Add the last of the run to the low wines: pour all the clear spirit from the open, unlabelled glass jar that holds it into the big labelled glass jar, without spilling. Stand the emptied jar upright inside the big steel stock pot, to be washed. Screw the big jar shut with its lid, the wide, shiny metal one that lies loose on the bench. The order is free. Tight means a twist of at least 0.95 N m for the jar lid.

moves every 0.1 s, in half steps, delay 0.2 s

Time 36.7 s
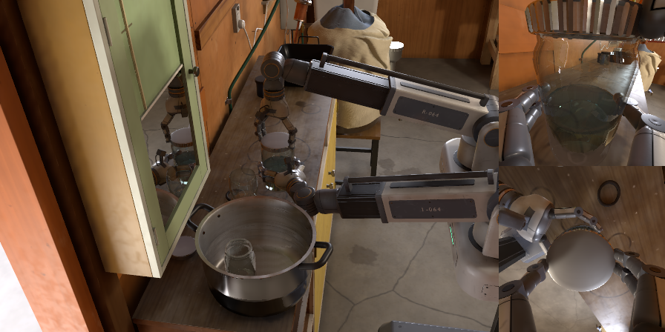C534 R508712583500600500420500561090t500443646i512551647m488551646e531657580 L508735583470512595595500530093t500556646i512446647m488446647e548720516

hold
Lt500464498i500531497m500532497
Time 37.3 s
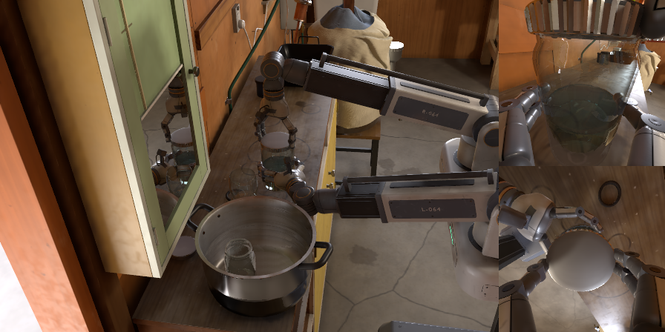C534 R508712584501600500419501558090t500443646i512551647m488551646e531657580 L508735584471512595596500529094t500556646i512446647m488446647e547720516

Rt500498500i500503500m500503500 Lt500503500i500498500m500498500
Rt500498500i500504500m500504500 Lt500503500i500497500m500497500
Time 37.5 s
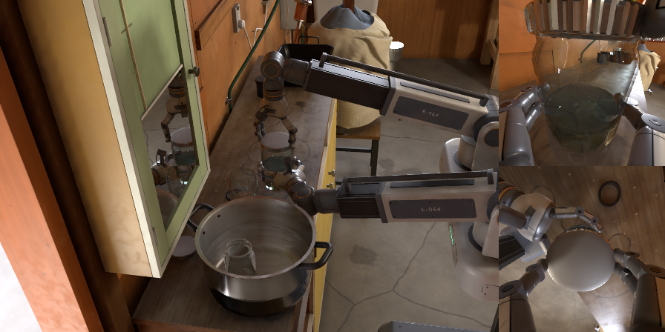C534 R508712584501600500419501558093t500441645i512552647m488552646e531657580 L508735584471512595596500529096t500558645i512444646m488444646e547720516

Rt500495500i500507500m500507500 Lt500506500i500494500m500494500
R503496499t500491500i500511500m500511500 Lt500511500i500488500m500489500
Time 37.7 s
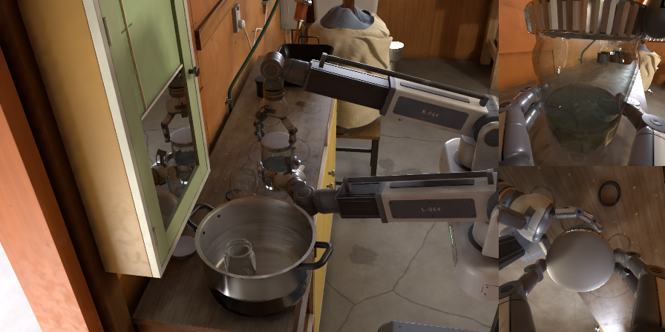C534 R508712584501600500419501559096t500440645i512553647m488554646e531657580 L508735584471512595596500530100t500560645i512443646m488443647e548720516

Rt500494500 Lt500509500i500490500
Rt500498500m500505500
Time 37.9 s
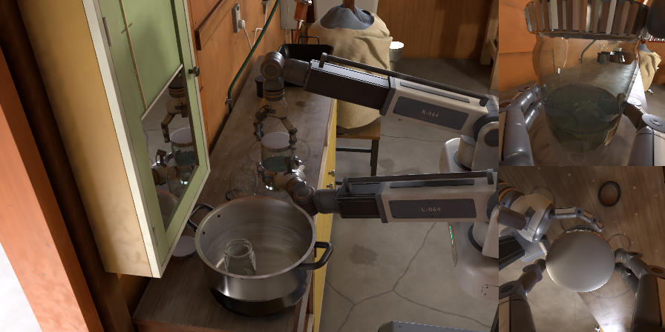C534 R508712584501600500419501559104t500437645i512558647m488558647e531657580 L508735584470512595595500530107t500563646i512439646m488439647e548720516

L501496498t500501500i500499500
Rt500501500
